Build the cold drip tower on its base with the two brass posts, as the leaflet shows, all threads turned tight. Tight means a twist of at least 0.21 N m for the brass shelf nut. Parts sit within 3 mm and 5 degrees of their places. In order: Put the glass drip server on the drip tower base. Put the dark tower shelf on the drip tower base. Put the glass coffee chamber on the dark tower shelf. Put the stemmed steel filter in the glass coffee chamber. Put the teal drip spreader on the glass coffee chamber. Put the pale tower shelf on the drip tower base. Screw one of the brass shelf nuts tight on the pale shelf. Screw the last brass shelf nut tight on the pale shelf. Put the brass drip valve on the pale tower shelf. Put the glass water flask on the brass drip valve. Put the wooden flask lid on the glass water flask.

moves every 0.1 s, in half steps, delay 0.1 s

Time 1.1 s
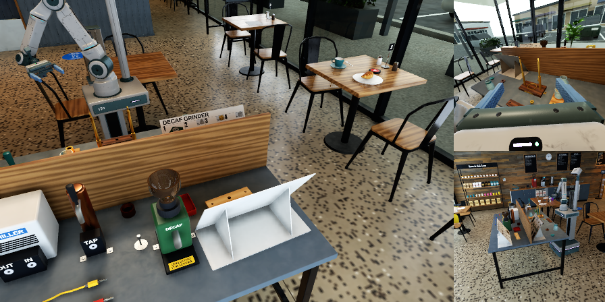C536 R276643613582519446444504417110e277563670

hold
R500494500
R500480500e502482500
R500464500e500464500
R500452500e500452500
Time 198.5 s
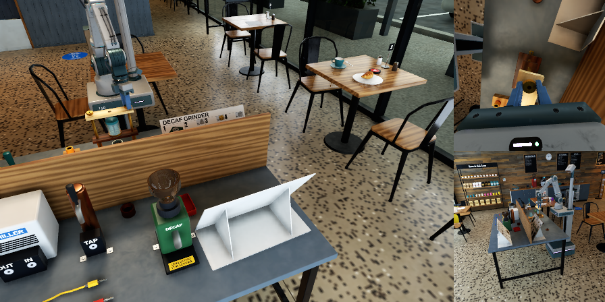C536 R379663566499600500561501421027e345548624

R498500498500612500500
R498500498500610500500
R498500498500610500500
R498500498500610500500
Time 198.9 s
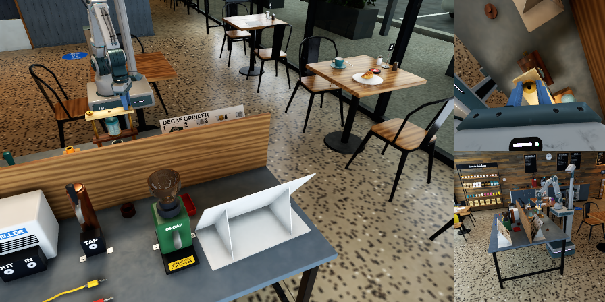C536 R379663565499600500487500401027e347548625

R498500500500612500500
R498500500500604500500
R498500500500568500500
hold
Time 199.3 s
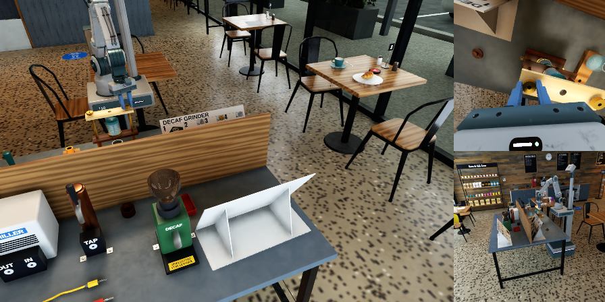C536 R379663565499600500423499436027e349548626

hold
R498500500500500500500
hold
R498500500500500500511
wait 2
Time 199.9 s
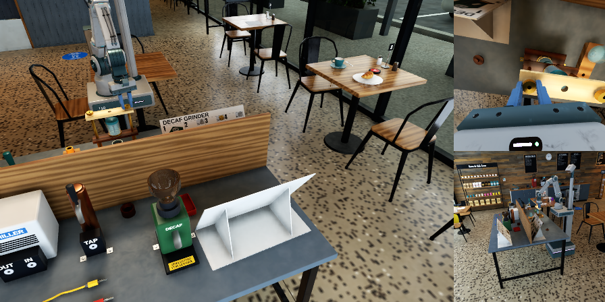C536 R379663565499600500420499440036e349548626

hold
R502500500500492500500
R500500500500452500500
R500500500500410500500
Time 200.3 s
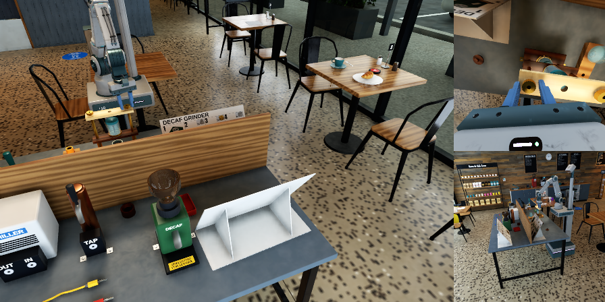C536 R379663565499600500421499439038e349548626

R500500500500388500500
R500500500500384500500
R500500500500382500500
R500500500500382500500
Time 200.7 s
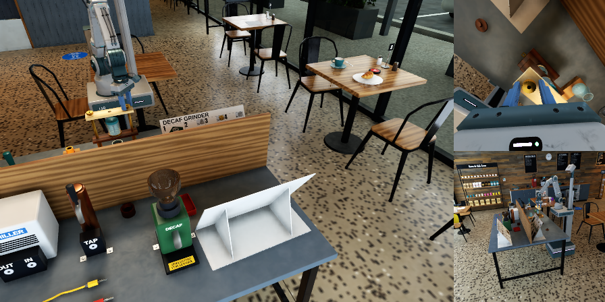C536 R379663565499600500480500402038e348548625

R500500500500382500500
R500500500500382500500
R500500500500382500500
R500500500500382500500
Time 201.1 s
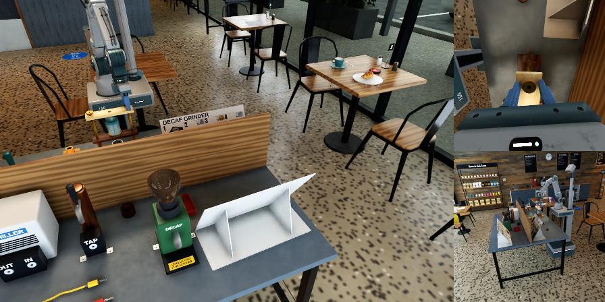C536 R379663565499600500559500419038e346548624

R500500500502382500500
R500500500502382500500
R500500500500382500500
R500500500500382500500
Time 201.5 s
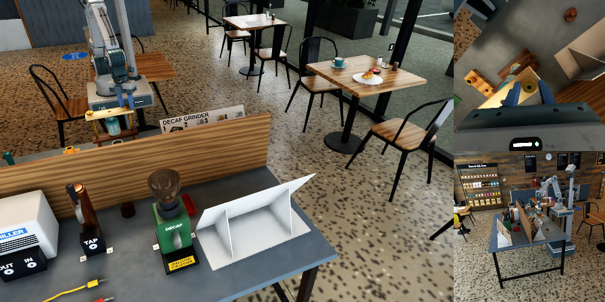C536 R379663565499600500599501490038e344548622

R500500500500382500500e484500492
R500500500500382500500
R498500500500384500500
R498500502500384500500
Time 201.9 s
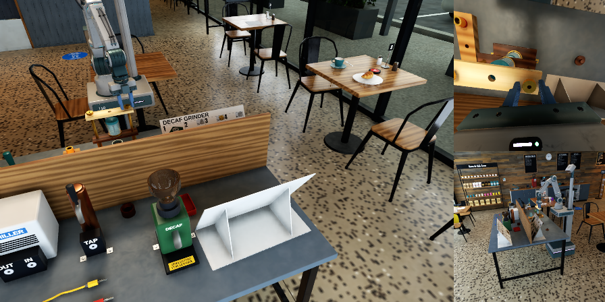C536 R379663565499600500574500567038e341548621

R500500500500382500500
R500500500500382500500
R500500500500382500500
R500500500500382500500
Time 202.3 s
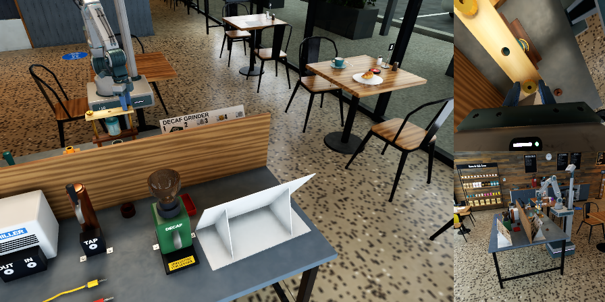C536 R379663565499600500500500600038e339548620

R500500500500382500500
R500500500500382500500
R500500500500384500500
R500498500500384500500
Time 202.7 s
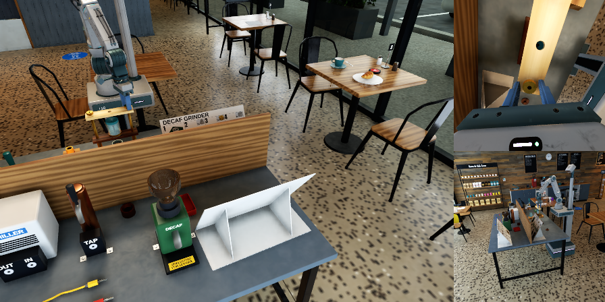C536 R379663565499600500426499567038e337549618

R500498500500382498500
R498500500500382498500
R498500500500382500500
R500500500500390500500
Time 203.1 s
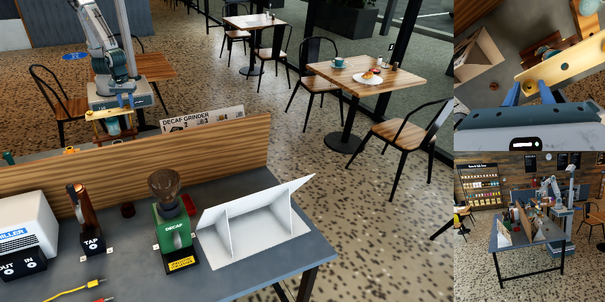C536 R379663565499600500400499490038e334549617

R502500500500428500500
R500500500
hold
R500500500500500500462
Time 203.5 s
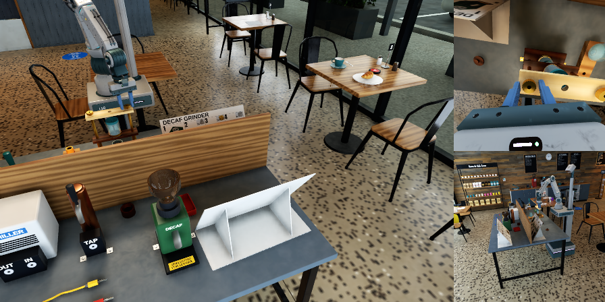C536 R379663565499600500419499442038e332550615

hold
hold
hold
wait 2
R500500500500548500500
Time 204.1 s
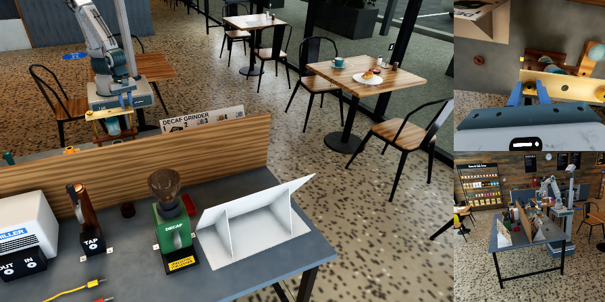C536 R379663565499600500419499441027e332550615

R500500500500594500500
R500500500500616500500
R500500500500616500500
R500500500500618500500
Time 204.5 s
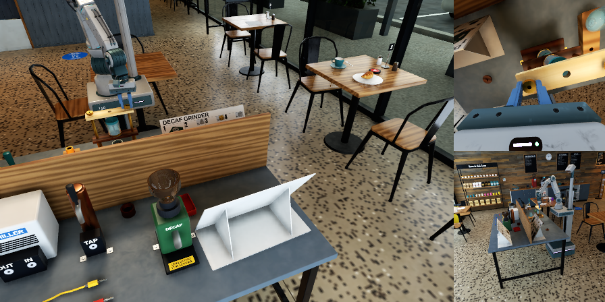C536 R379663565499600500401499489027e334549616

R500500500500618500500
R500500500500618500500
R500500500500618500500
R498500500500618500500
